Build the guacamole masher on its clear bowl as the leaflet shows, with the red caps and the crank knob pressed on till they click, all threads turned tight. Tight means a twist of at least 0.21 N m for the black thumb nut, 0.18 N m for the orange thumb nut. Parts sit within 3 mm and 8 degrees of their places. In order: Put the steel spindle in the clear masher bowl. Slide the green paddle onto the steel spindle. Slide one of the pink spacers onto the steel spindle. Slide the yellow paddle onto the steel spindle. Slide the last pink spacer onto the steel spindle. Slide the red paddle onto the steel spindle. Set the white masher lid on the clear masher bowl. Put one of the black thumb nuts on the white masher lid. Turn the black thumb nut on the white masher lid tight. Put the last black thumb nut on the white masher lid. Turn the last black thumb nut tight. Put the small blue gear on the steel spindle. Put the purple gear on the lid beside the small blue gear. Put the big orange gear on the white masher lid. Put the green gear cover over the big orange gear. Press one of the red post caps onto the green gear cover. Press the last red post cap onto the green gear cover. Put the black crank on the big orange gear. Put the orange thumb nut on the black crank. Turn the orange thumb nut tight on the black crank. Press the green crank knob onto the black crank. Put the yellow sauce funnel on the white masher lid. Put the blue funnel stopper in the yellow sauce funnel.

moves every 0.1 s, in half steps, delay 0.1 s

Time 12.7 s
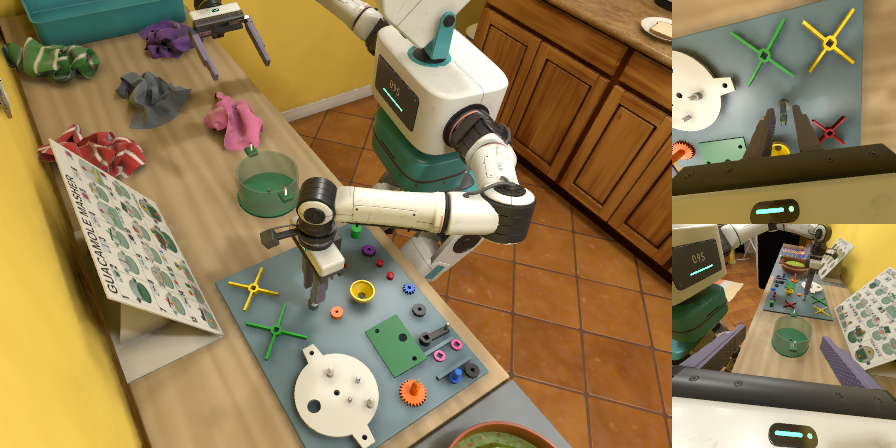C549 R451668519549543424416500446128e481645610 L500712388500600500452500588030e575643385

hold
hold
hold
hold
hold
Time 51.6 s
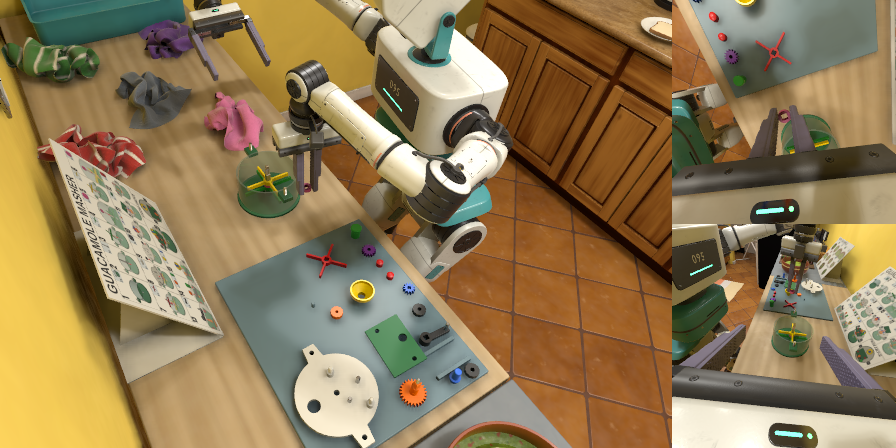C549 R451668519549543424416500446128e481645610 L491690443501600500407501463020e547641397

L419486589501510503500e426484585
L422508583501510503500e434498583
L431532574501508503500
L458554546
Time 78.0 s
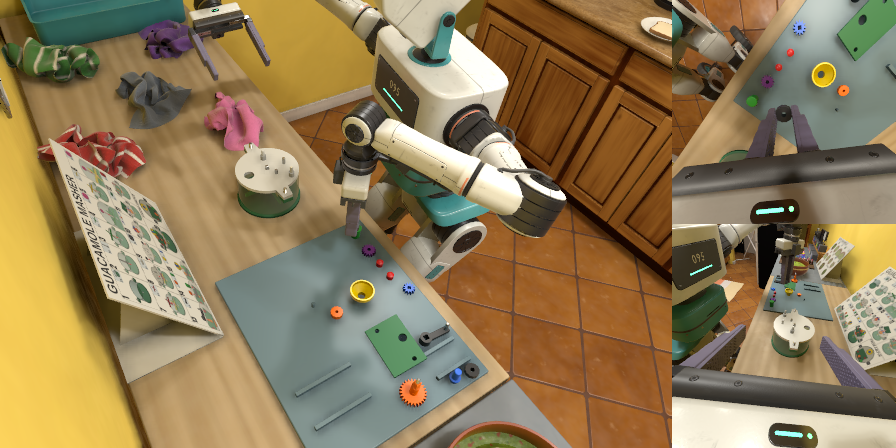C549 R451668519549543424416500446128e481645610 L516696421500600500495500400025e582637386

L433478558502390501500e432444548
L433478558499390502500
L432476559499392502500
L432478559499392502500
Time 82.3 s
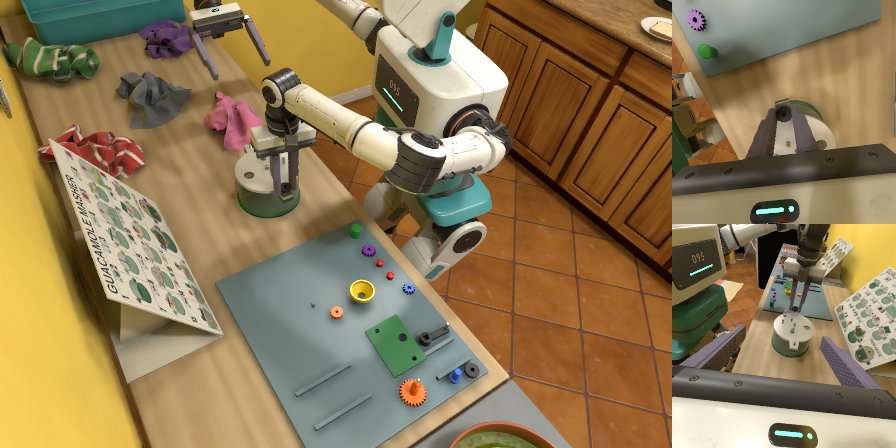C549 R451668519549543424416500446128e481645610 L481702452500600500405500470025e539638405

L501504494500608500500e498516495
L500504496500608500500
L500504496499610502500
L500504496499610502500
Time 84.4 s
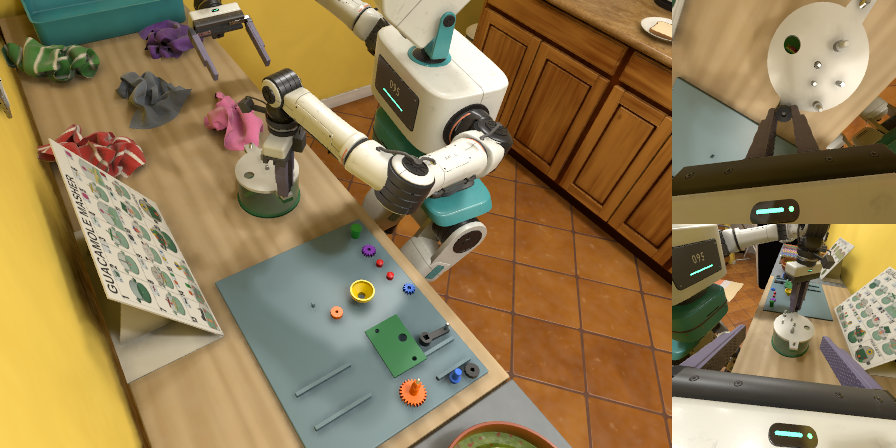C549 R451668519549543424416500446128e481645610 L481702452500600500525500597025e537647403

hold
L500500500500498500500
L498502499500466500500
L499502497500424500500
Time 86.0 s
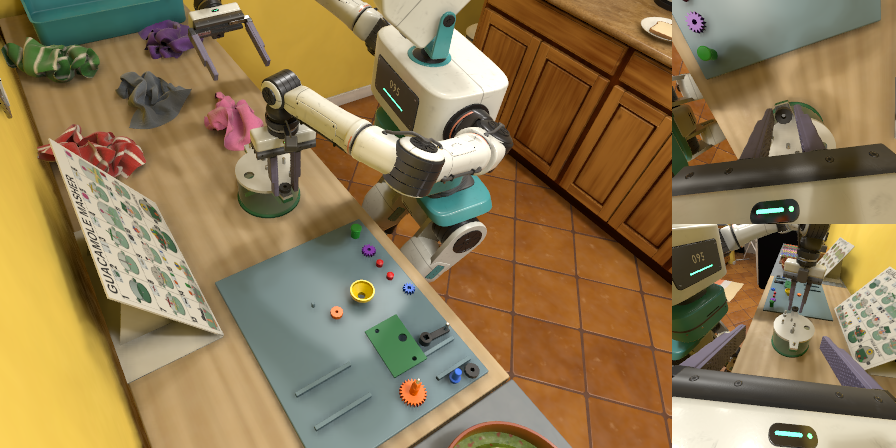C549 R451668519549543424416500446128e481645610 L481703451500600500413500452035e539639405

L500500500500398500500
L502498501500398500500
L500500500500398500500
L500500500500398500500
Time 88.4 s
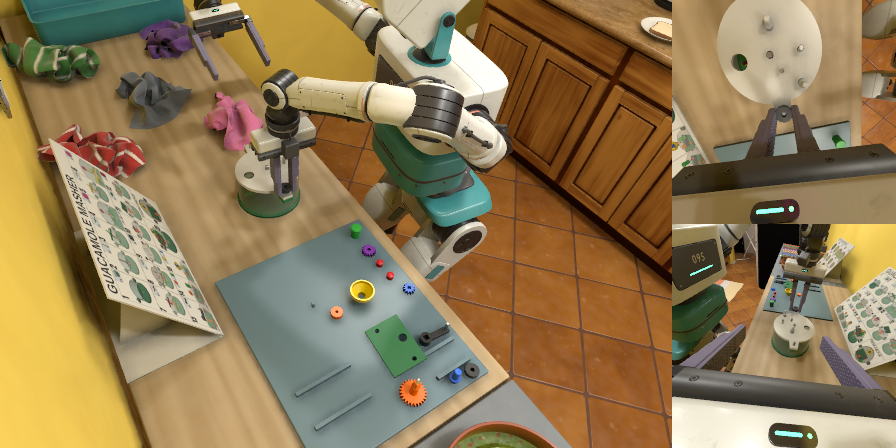C549 R451668519549543424416500446128e481645610 L481703451500600500590500543025e545619416

L500500500500602500500
L500500500500606500500e493522483
L500500500500606500500
L502500501500606500500
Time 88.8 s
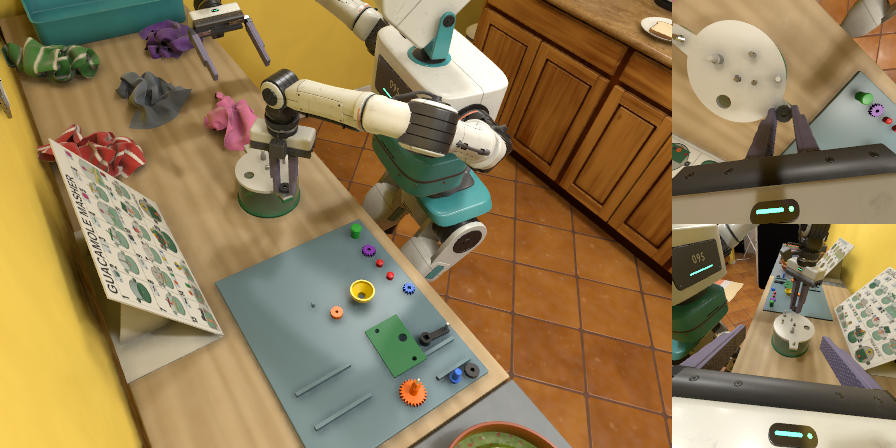C549 R451668519549543424416500446128e481645610 L481703451500600500595500469025e543624412

L502500501500606500500
L502500501500606500500
L503500499500606500500e495520488
L503500499501608498500
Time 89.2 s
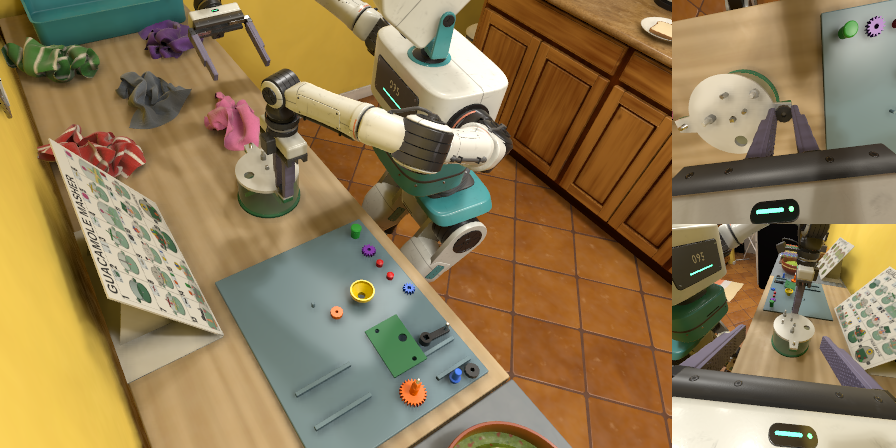C549 R451668519549543424416500446128e481645610 L480703452500600500543500410025e542629409

L503500499501608498500
L503500499500606500500
L504500497500606500500e498516492
L504500497500606500500
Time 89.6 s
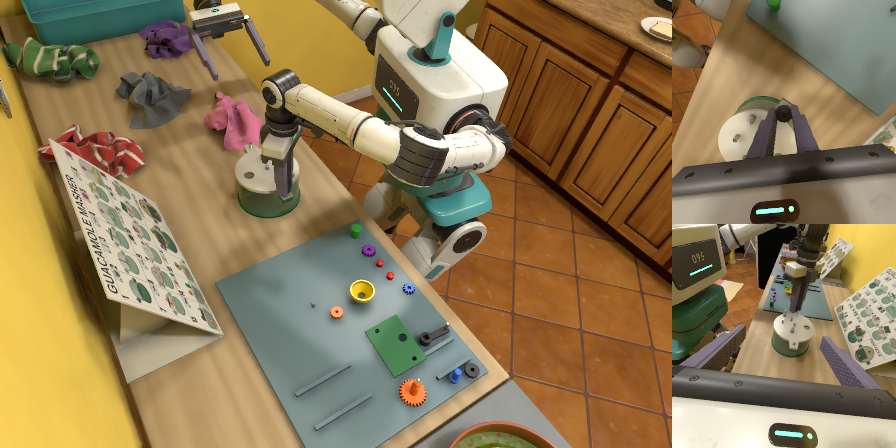C549 R451668519549543424416500446128e481645610 L480703452499600500464500407025e540634406

L502500496500606500500
L502500496498608499500
L502500496498608499500
L502500496500606500500e497512496
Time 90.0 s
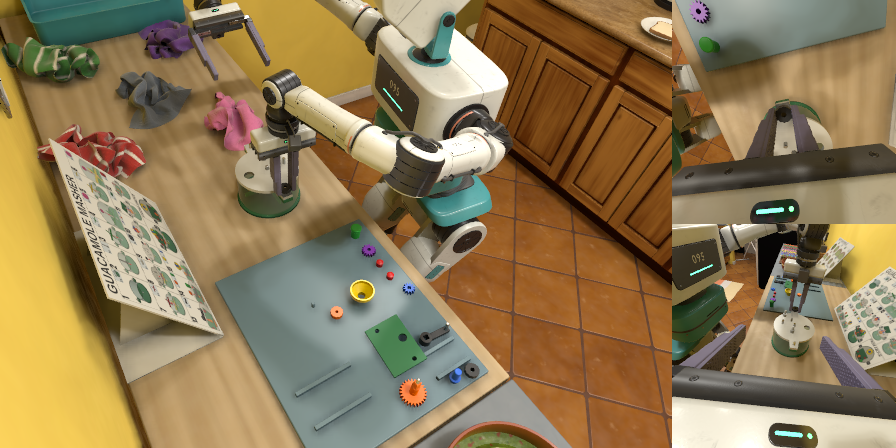C549 R451668519549543424416500446128e481645610 L481703452500600500407500463025e539639405

L500500496500606500500
L500500496498606499500
L500500496499606502500
L500500496499606502500
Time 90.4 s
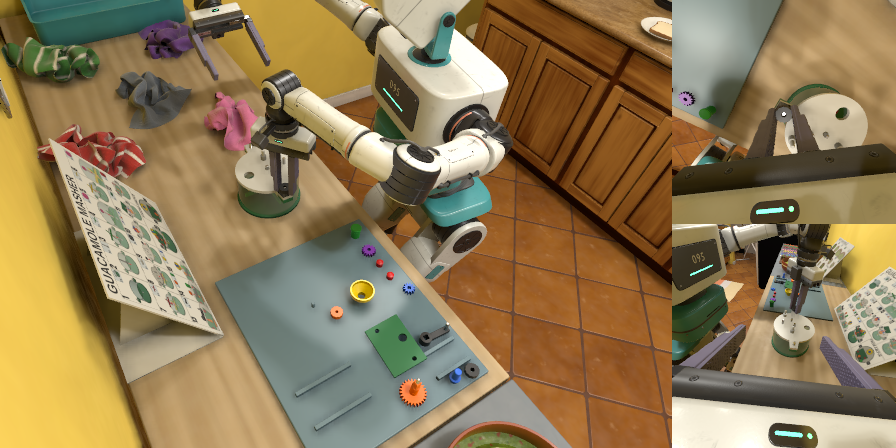C549 R451668519549543424416500446128e481645610 L481703452500600501409500541025e538642404

L500500496498606499500e496510498
L499500497500606500500
L499500497499606502500
L499500497499608502500
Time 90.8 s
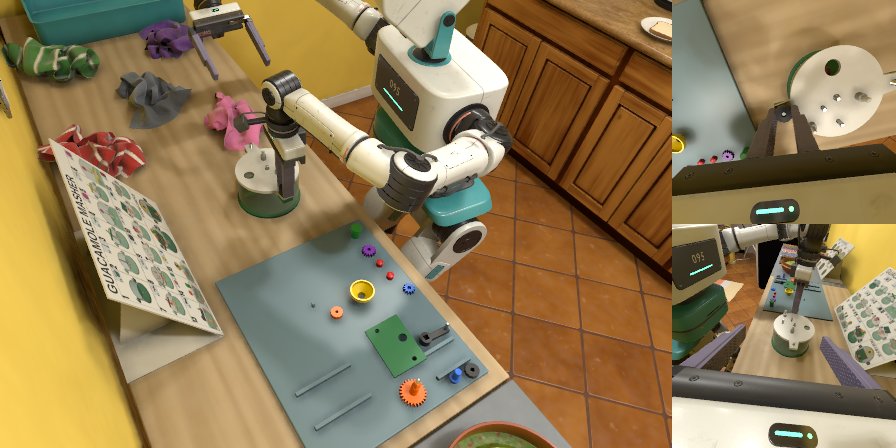C549 R451668519549543424416500446128e481645610 L481703452500600501467500595025e537646403

L498500499500608500500
L498500499500604500500e497506501
L498500499500570500500
L498500499500526500500
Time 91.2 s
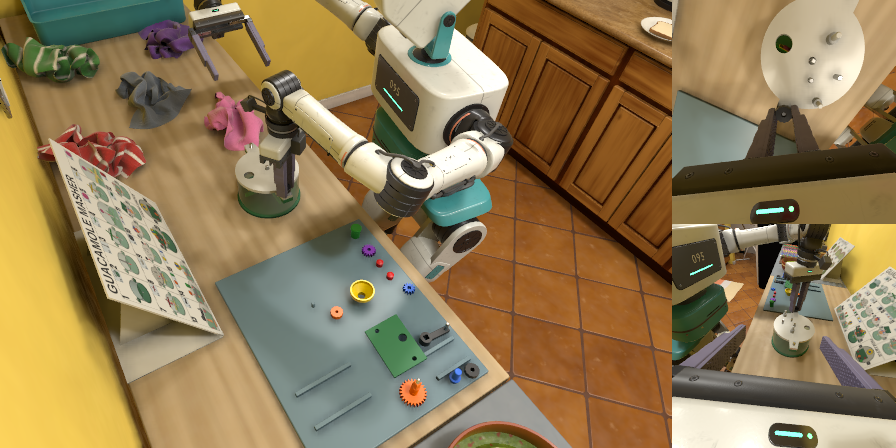C549 R451668519549543424416500446128e481645610 L481703451501600500543499590025e536649403

hold
L500500500500500500500
L500500500500500500510
hold
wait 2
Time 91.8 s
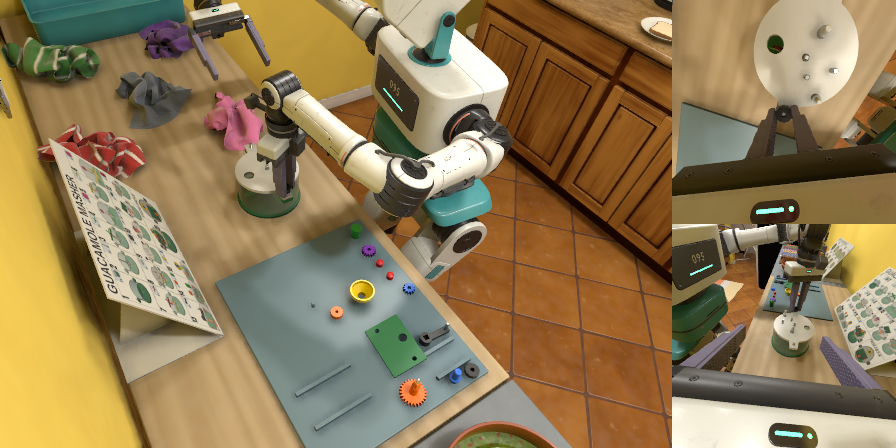C549 R451668519549543424416500446128e481645610 L481703451501600500548499588025e536649403

L499500502500496500500
L499500502500464500500
L500500500500424500500
L500500500500404500500
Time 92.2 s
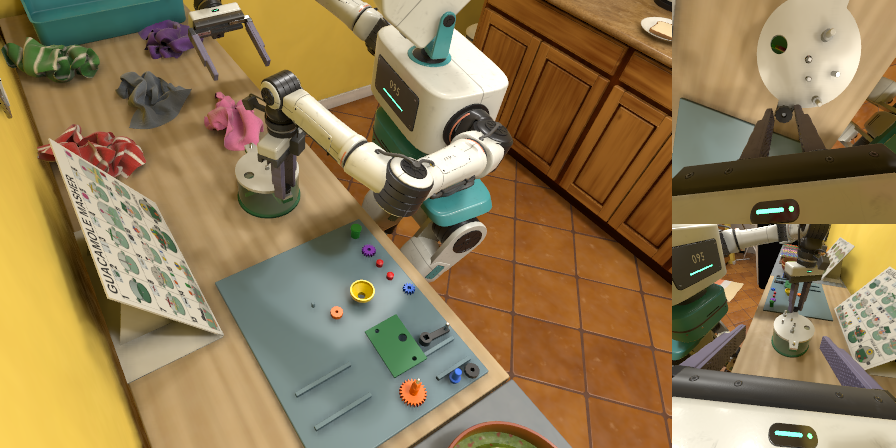C549 R451668519549543424416500446128e481645610 L481703451501600500537500593035e536649403

L500500500500398500500
L500500500500396500500e506482501
L500500500500398500500
L500500500500398500500
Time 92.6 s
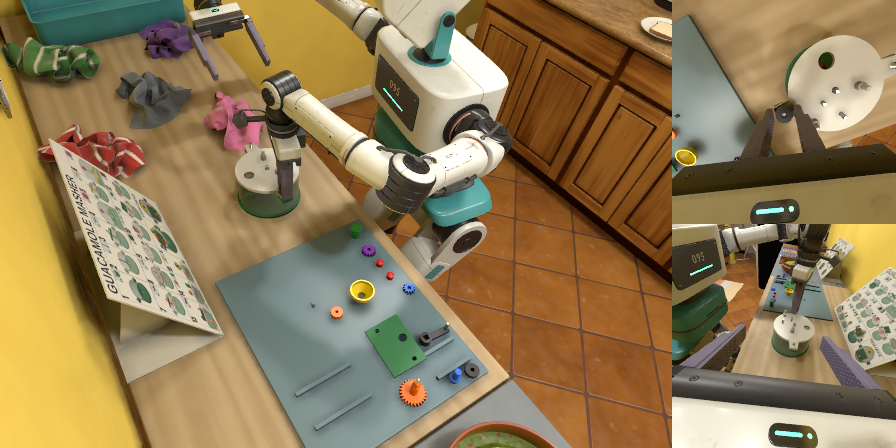C549 R451668519549543424416500446128e481645610 L481703451500600500463500593035e537646403

L500500500500396500500
L500500500500398500500
L500500500500398500500e507480504
L500500500500398500500
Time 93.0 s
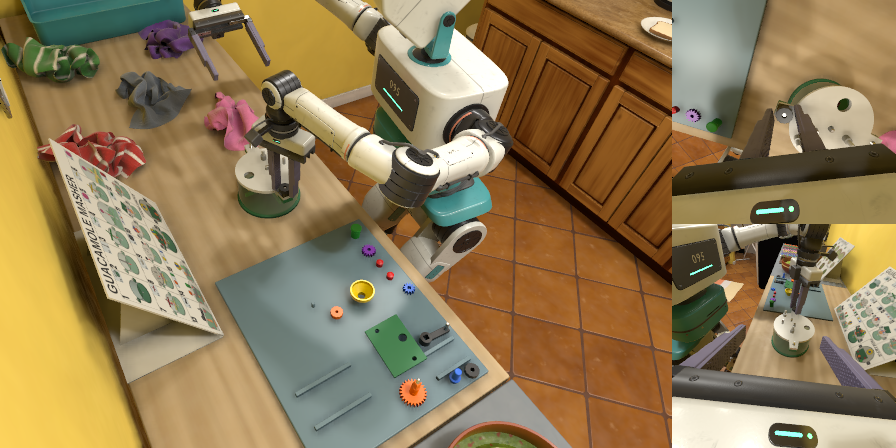C549 R451668519549543424416500446128e481645610 L481703451500600500408500540035e538643403

L500498500500398500500
L500500500500396500500
L500500500500396500500
L500500500500398500500e506478506
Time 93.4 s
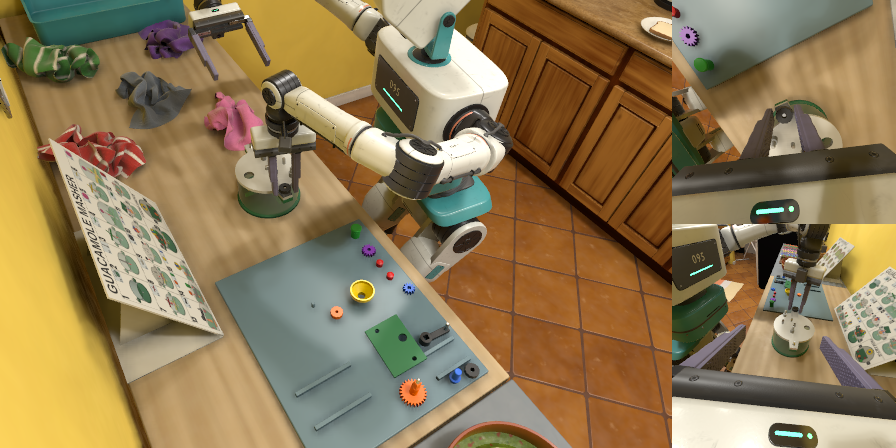C549 R451668519549543424416500446128e481645610 L481703451500600500407500463035e539639404

L500500500500398500500
L500500500500398500500
L500500500500398500500
L500500500500396500500e506478510
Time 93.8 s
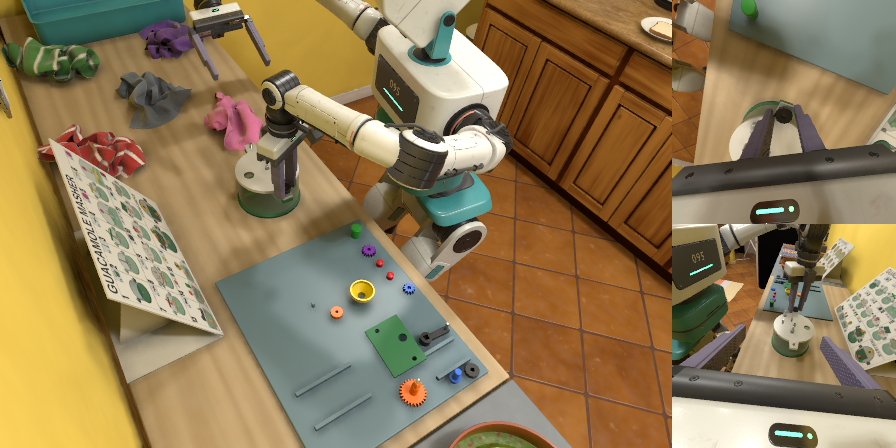C549 R451668519549543424416500446128e481645610 L481703451500600500460500408035e540635406

L500500500500396500500
L500498500500398500500
L500500500500398500500
L500500500500398500500e506474514
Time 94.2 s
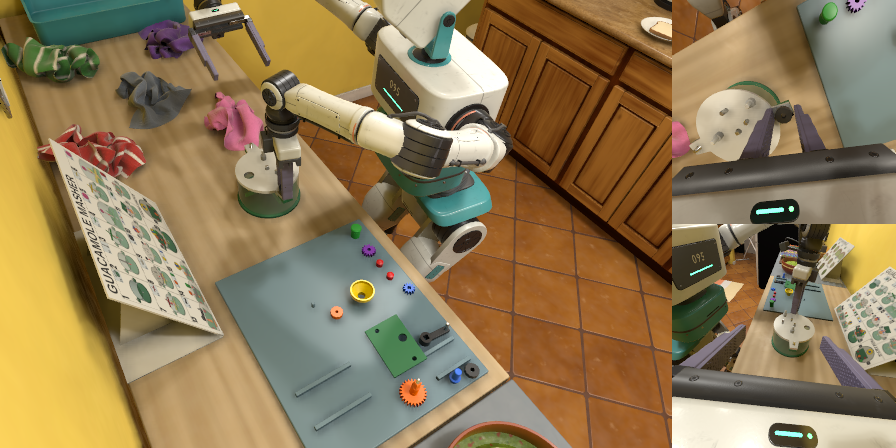C549 R451668519549543424416500446128e481645610 L481703451500600500537500407035e542631408

L500500500498398499500
L500498500498398499500
L500500500500398500500
L500500500500396500500
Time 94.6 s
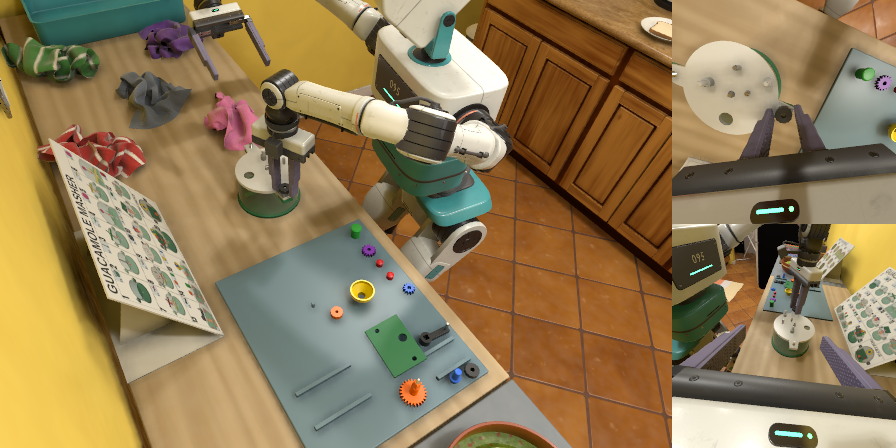C549 R451668519549543424416500446128e481645610 L481703451501600500592499460035e543625411

L500500500500400500500
L500500500500432500500
L500500500500474500500
L500500500
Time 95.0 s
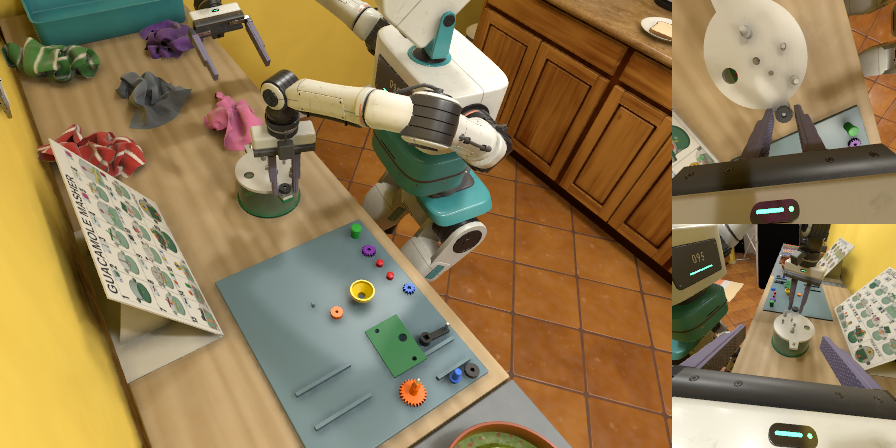C549 R451668519549543424416500446128e481645610 L481703451500600500596500527035e544621414

L500500500500500500465
hold
hold
hold
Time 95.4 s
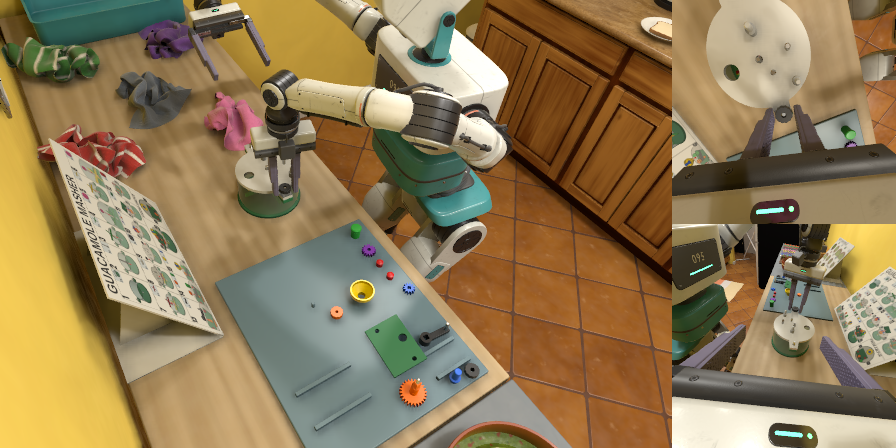C549 R451668519549543424416500446128e481645610 L481703451500600500596500529026e544621414

L500500500500504500500
L500500500500536500500
L500500500500576500500e496514491
L500500500500598500500
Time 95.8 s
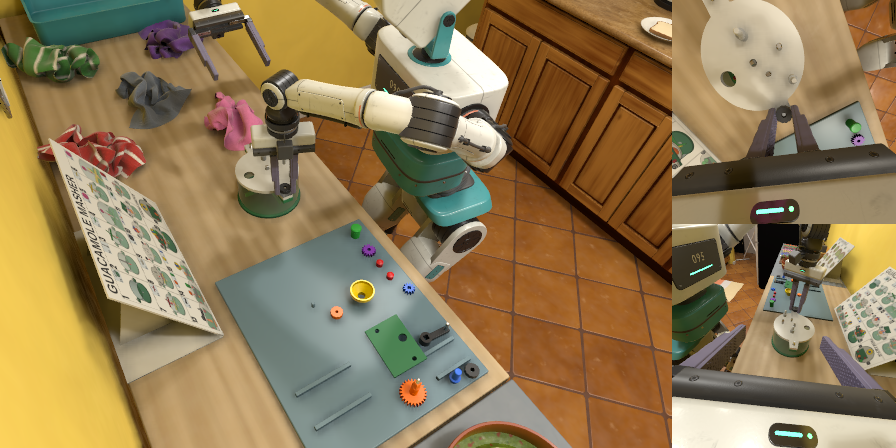C549 R451668519549543424416500446128e481645610 L481703451500600500600500510025e544622413

L500500500500602500500
L500500500500602500500
L502500501500604500500
L502500501500604500500
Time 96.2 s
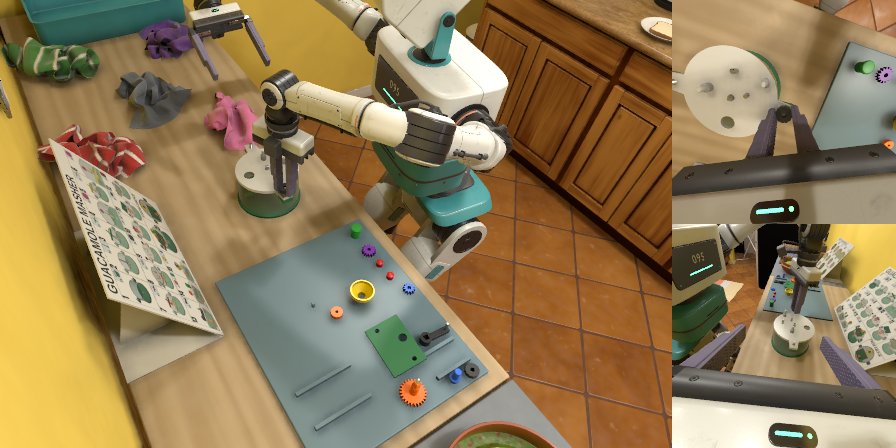C549 R451668519549543424416500446128e481645610 L481703451500600500578500437025e542627410

L503500499500602500500e497518489
L503500499500602500500
L503500499500604500500
L503500499500604500500
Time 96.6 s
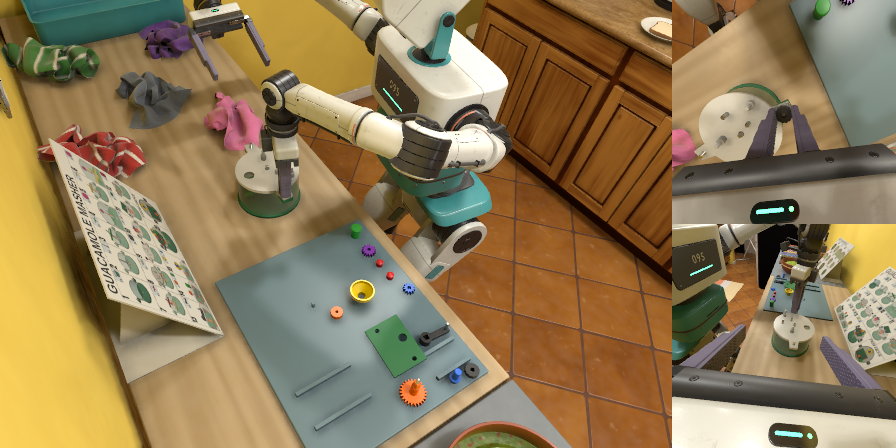C549 R451668519549543424416500446128e481645610 L480703451500600500510500401025e541632407

L501500498500602500500e495516493
L501500498500602500500
L501500498500602500500
L501500498500602500500
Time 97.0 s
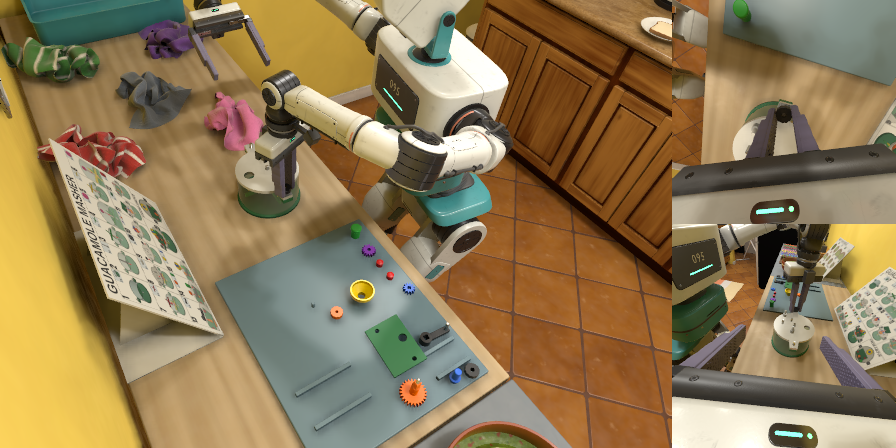C549 R451668519549543424416500446128e481645610 L480703452500600500437500422025e540636405

L501500498500602500500
L501500498500604500500e497512496
L501500498500604500500
L501500498500602500500
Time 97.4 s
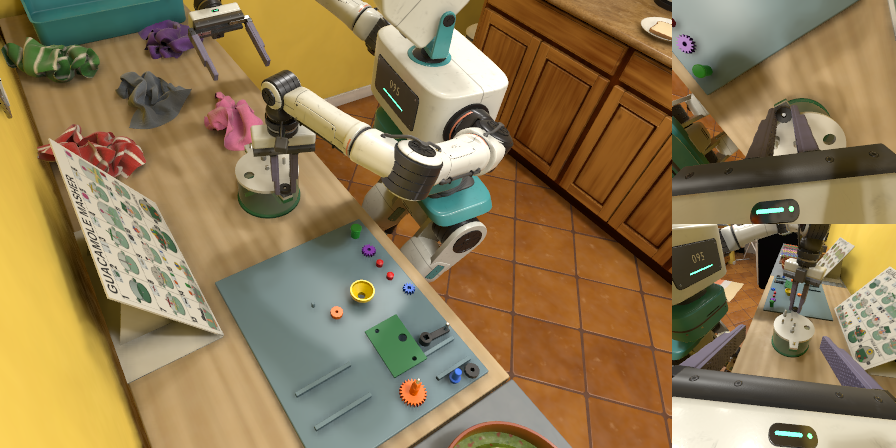C549 R451668519549543424416500446128e481645610 L481703452500600500400500490025e539640404

L501500498500602500500
L501500498500602500500
L501500498502604501500e500510496
L501500498502604501500
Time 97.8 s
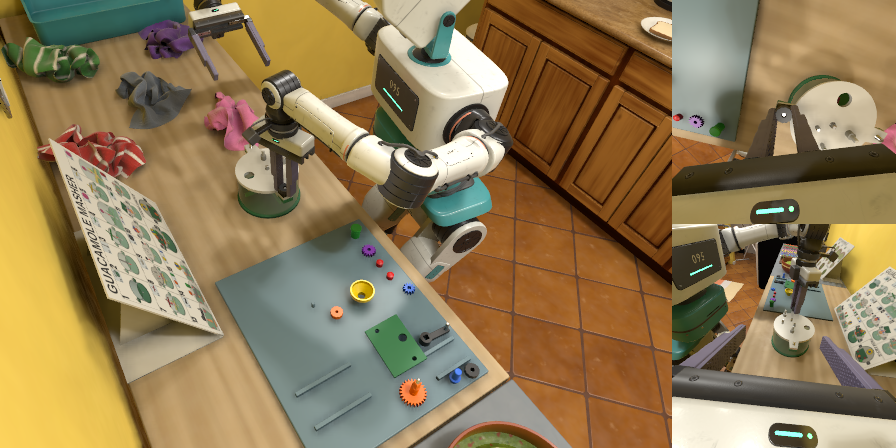C549 R451668519549543424416500446128e481645610 L481703452500600500422500563025e538644403

L501500498500602500500
L501500498500602500500
L500500500502602501500
L500500500500604500500
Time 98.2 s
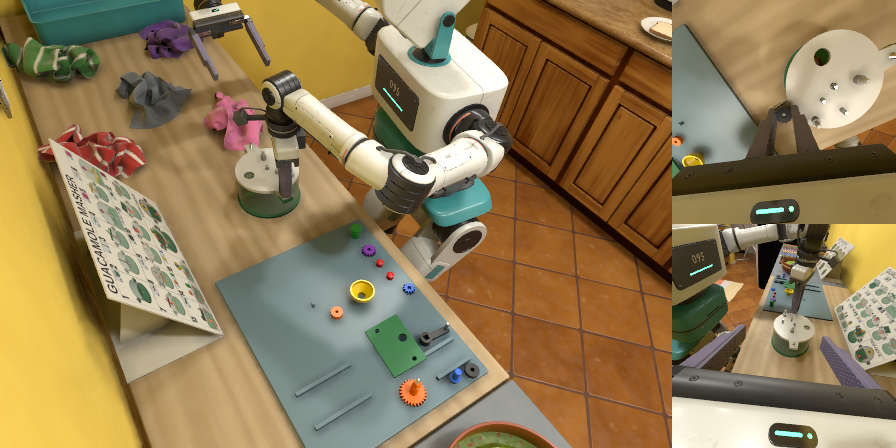C549 R451668519549543424416500446128e481645610 L481703452500600500490500599025e537647403

L500500500500600500500e498508499
L500500500500568500500
hold
L500500500500506500500
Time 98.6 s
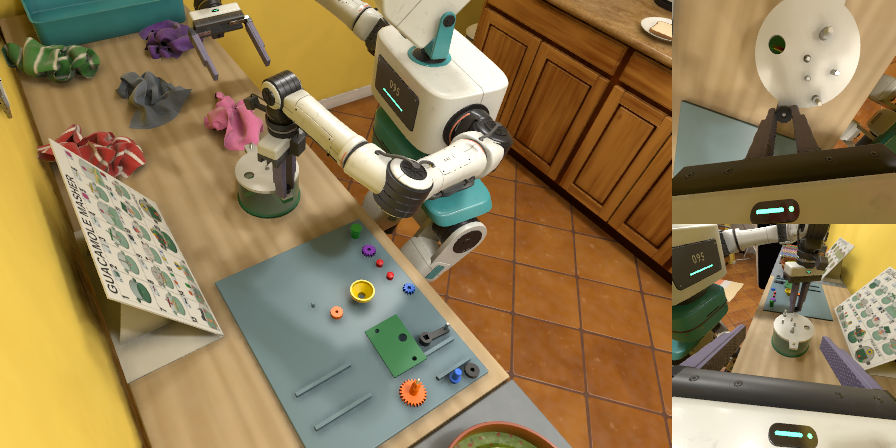C549 R451668519549543424416500446128e481645610 L481703451500600500547500588025e536649403

hold
hold
L500500500500498500510
hold
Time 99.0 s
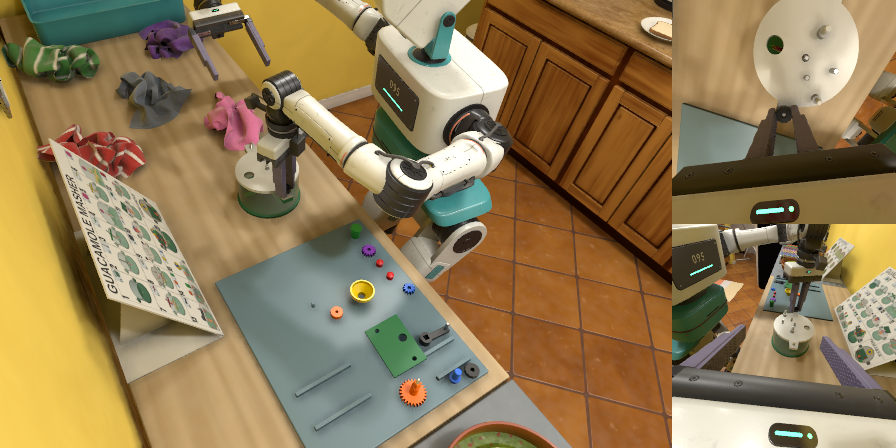C549 R451668519549543424416500446128e481645610 L481703451500600500548500588025e536649403

hold
hold
hold
hold
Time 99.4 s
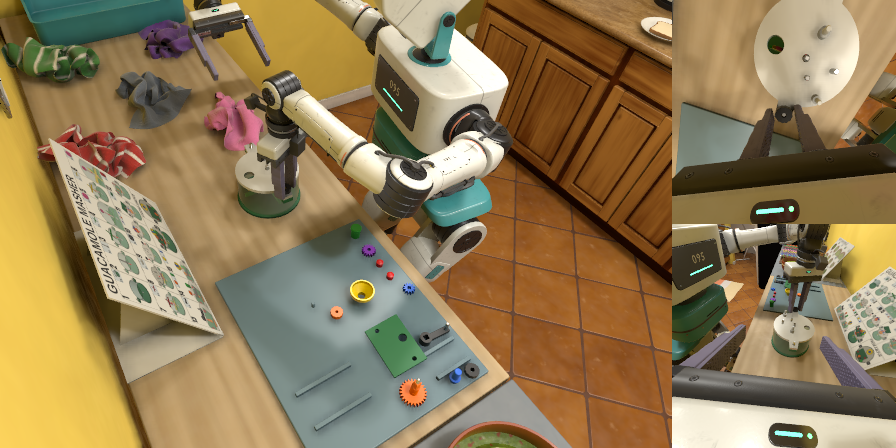C549 R451668519549543424416500446128e481645610 L481703451500600500547500588035e536649403

L500500500500498500500
L500500500500466500500
L500500500500424500500
L500500500500402500500
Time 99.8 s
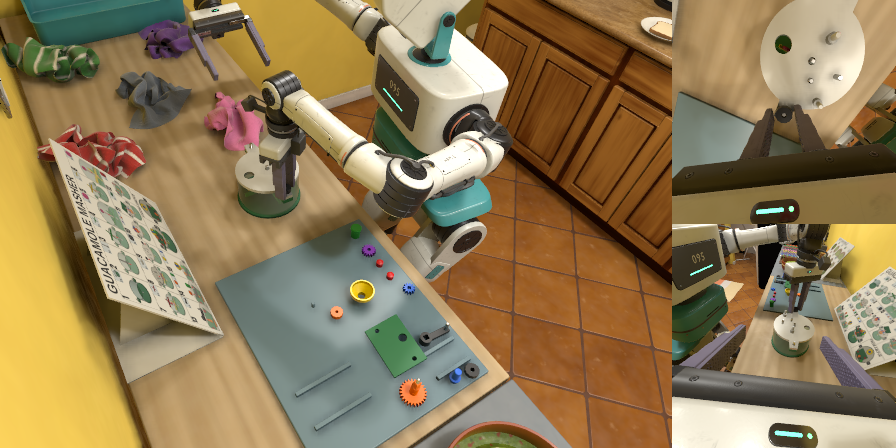C549 R451668519549543424416500446128e481645610 L481703451500600500530500595035e536649403

L500500500500398500500e506482501
L500500500500398500500
L500500500500398500500
L500500500502398501500
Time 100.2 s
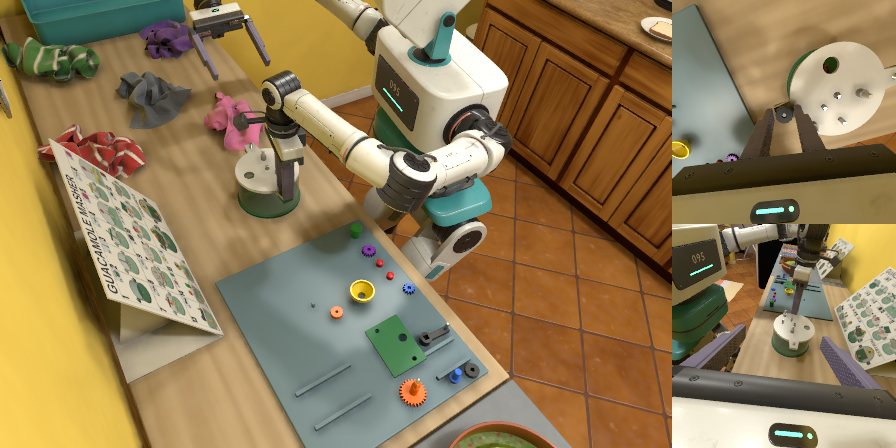C549 R451668519549543424416500446128e481645610 L481703451500600500455500589035e537646403

L500500500502398501500
L500500500500398500500e505482503
L500498500500398500500
L500498500500398500500
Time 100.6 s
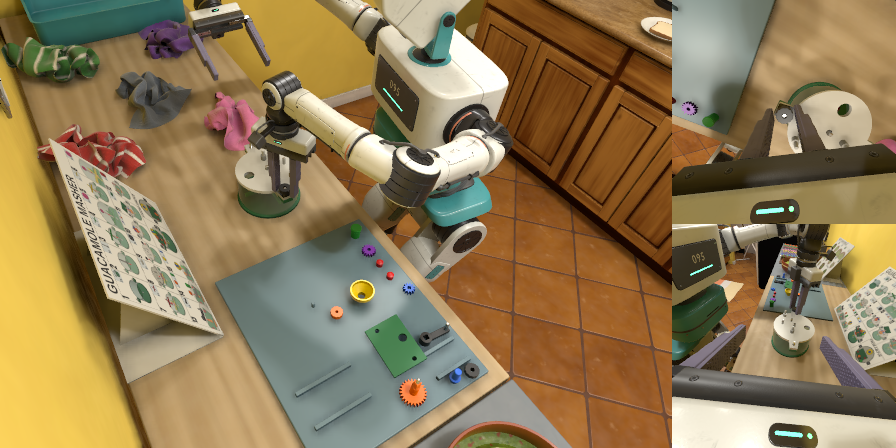C549 R451668519549543424416500446128e481645610 L481703451500600500405500531035e538643403

L500500500500396500500
L500502500500396500500e506480506
L500500500500398500500
L500498500500398500500
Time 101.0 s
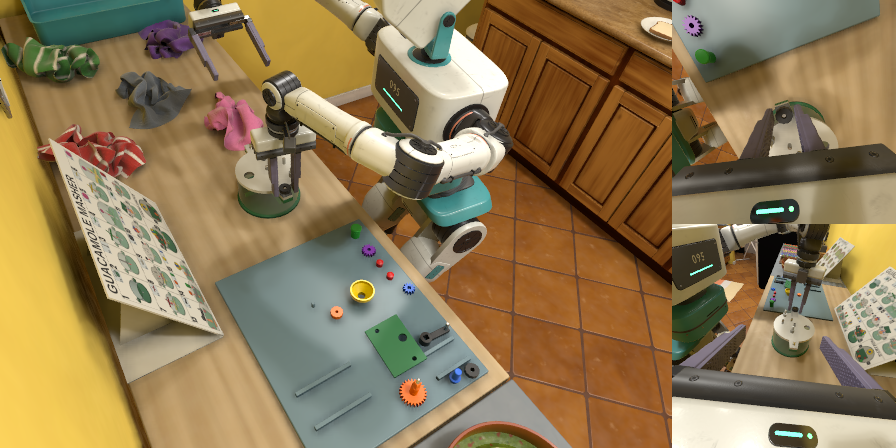C549 R451668519549543424416500446128e481645610 L481703451500600500411500455035e539639404

L500500500500398500500
L500500500500398500500e506480506
L500500500500398500500
L500500500500398500500
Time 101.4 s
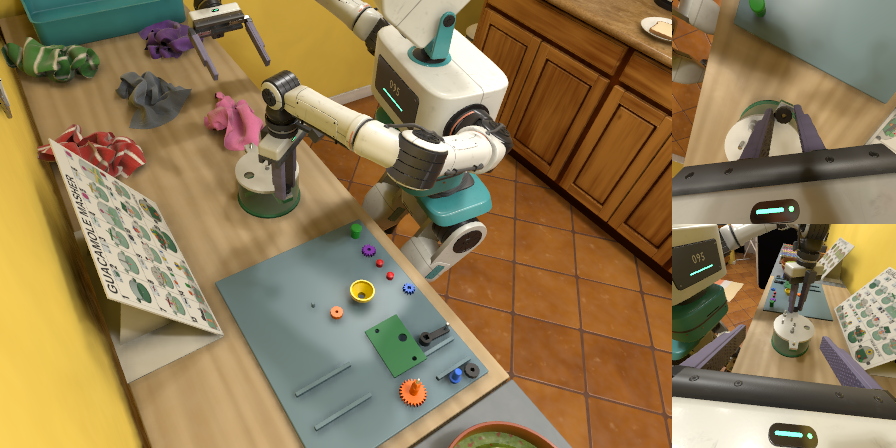C549 R451668519549543424416500446128e481645610 L481703451500600500468500405035e540636406

L500500500500398500500
L500500500499398502500e508474511
L500500500500398500500
L500498500500398500500
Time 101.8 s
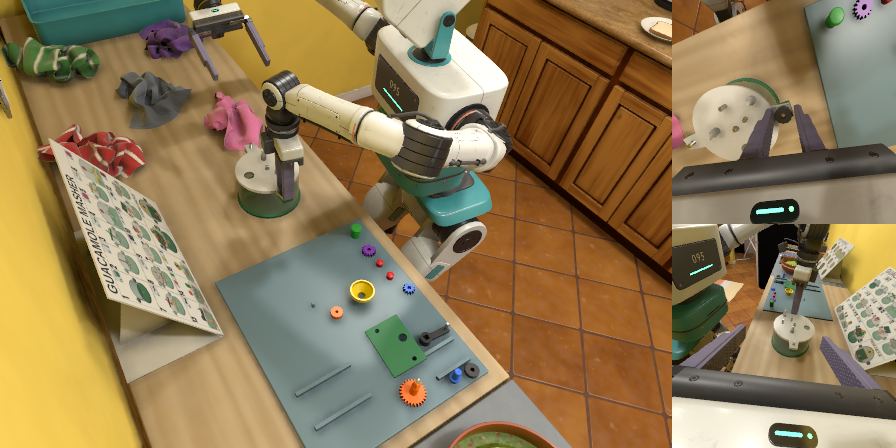C549 R451668519549543424416500446128e481645610 L481703451500600500544500410035e541631407

L500500500500400500500
L500500500500432500500
L500500500500474500500
hold
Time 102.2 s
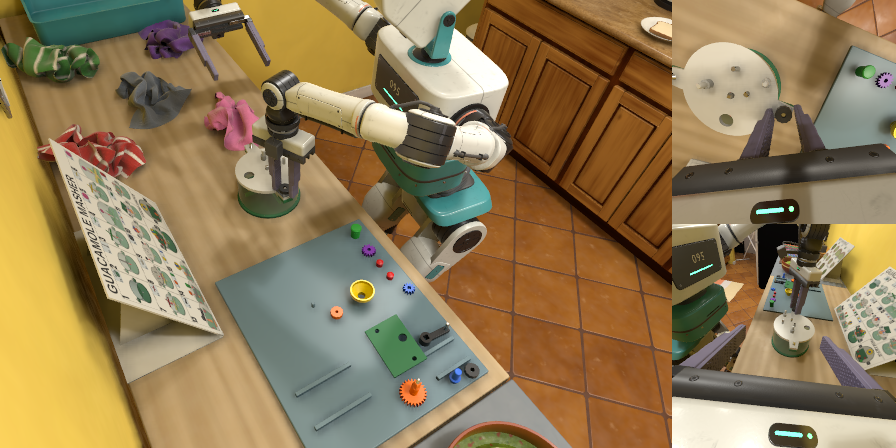C549 R451668519549543424416500446128e481645610 L481703451500600500587500451035e543627410

L500500500500502500465
hold
L500500500500500500500
hold
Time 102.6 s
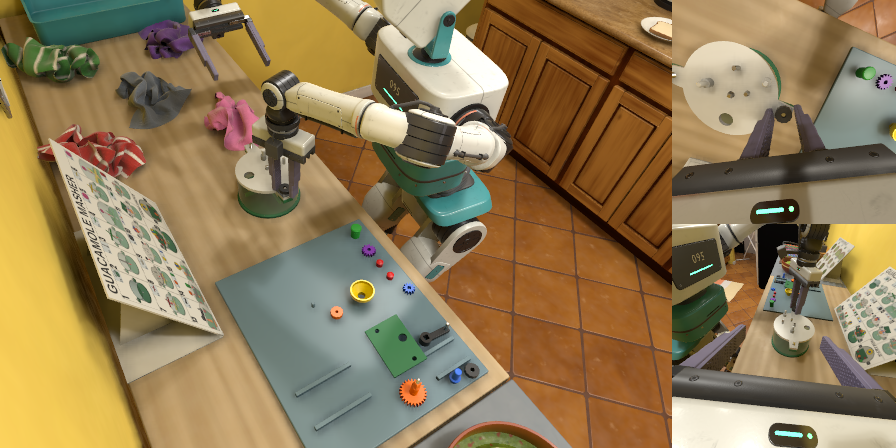C549 R451668519549543424416500446128e481645610 L481703451500600500587500451027e543627410

hold
hold
L500500500500504500500
L500500500500536500500
L500500500500576500500e497512494
